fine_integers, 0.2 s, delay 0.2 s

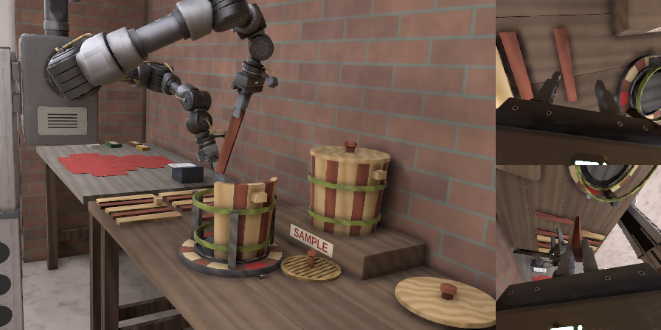R 551 -135 1179, -15 28 -95, -82 -57 -4, 14. L 583 66 928, 31 -26 -91, -27 -95 18, 62. Base. Camera -69 -1456 1311, 44 88 -20, 90 -44 6
55058,-13461,117928,-26066,13527,3862,1401,58309,6587,92776,28469,-3485,5126,6164,0,0,0

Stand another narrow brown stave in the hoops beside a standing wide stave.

55950,-17236,118349,-29276,5416,2453,0,61396,6611,86613,31153,1301,4434,6164,6,0,0
